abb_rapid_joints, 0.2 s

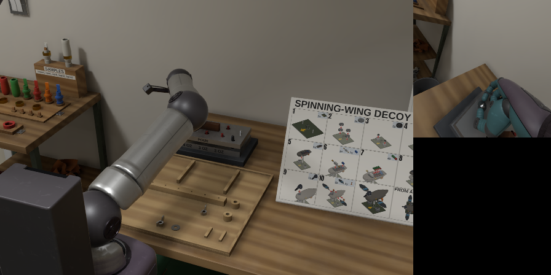R joints 13 72 57 50 -61 41 11, 795 134 71, 1 0 -100, 94 34 1, 9, tips 18 29 107, 18 62 108, 6 44 64, -10 42 57, -22 41 52. Torso joints 686. Base. Camera -688 -551 943, 81 32 -49, 36 -93 -1
MoveAbsJ [13.4,72.2,56.7,49.9,-61.5,41.0,11.2], vmax, fine, tool0;
g_MoveTo 8.8;
Set_thumb [17.9,29.5,107.1];
Set_index [18.0,62.2,107.8];
Set_middle [6.3,44.3,64.2];
Set_ring [-9.9,42.3,57.3];
Set_little [-21.7,41.2,51.8];
Set_torso [686.3];
Set_base [0.0,0.0,0.0];

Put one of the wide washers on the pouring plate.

MoveAbsJ [13.3,72.6,56.3,50.1,-61.7,40.3,11.5], vmax, fine, tool0;
g_MoveTo 0.0;
Set_thumb [17.5,31.9,105.1];
Set_index [18.4,57.9,106.2];
Set_middle [6.3,44.4,64.2];
Set_ring [-10.0,42.5,57.3];
Set_little [-21.4,41.2,51.7];
Set_base [0.1,0.0,0.0];
